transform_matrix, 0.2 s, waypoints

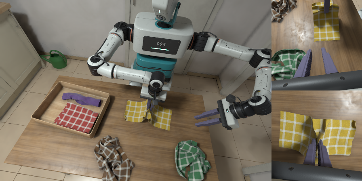R 408 -7 77, 0 0 -100, -10 -100 0, 8. L 491 237 160, -2 -57 -82, -100 3 0, 30. Base. Camera 829 -77 800, -59 -3 -80, -14 99 6
right matrix: 0.995 -0.099 0.004 0.408 -0.099 -0.995 0.002 -0.007 0.004 -0.003 -1.000 0.077; gripper: 0.008
left matrix: -0.028 -0.999 -0.018 0.491 -0.820 0.034 -0.572 0.237 0.572 -0.001 -0.820 0.160; gripper: 0.030
base: 0.000 0.000 0.000

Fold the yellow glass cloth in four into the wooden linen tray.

right matrix: 0.995 -0.099 0.002 0.408 -0.099 -0.995 0.000 -0.007 0.002 0.000 -1.000 0.098; gripper: 0.005
left matrix: -0.028 -0.999 -0.018 0.491 -0.820 0.034 -0.571 0.237 0.572 -0.001 -0.820 0.160
